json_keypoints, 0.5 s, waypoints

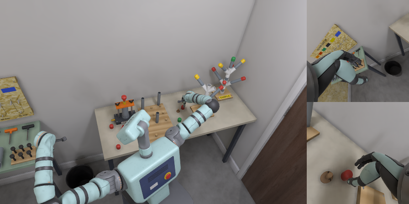R 416 -640 56, 0 0 -100, 80 -60 0, 40, tips 13 13 105, 20 66 106, 5 66 106. L 419 381 362, 0 0 -100, -100 0 0, 40, tips 12 -13 105, 20 -66 106, 5 -65 105. Base. Camera -423 399 1417, 53 -45 -72, -62 -79 3
{"right": {"points": [415.7, -639.6, 175.9, 391.9, -621.4, 55.9, 440.0, -657.8, 56.0], "thumb": [12.9, 12.9, 105.0], "index": [20.0, 66.0, 105.6], "middle": [5.2, 65.7, 105.7]}, "left": {"points": [419.6, 381.0, 482.1, 389.1, 381.2, 362.2, 449.3, 381.2, 362.0], "thumb": [12.3, -12.7, 104.8], "index": [19.8, -65.5, 105.9], "middle": [5.5, -65.4, 105.3]}, "base": [0.0, 0.0, 0.000]}

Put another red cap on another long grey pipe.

{"right": {"points": [416.4, -637.1, 154.0, 392.6, -619.0, 34.0, 440.6, -655.4, 34.1], "thumb": [12.8, 14.4, 105.0], "index": [19.9, 64.6, 105.6], "middle": [5.2, 64.2, 105.7]}, "left": {"points": [419.7, 381.1, 482.0, 389.0, 381.3, 362.1, 449.6, 381.3, 361.9], "thumb": [12.4, -12.5, 104.8], "index": [19.8, -66.2, 105.9]}, "base": [0.0, -0.1, 0.000]}
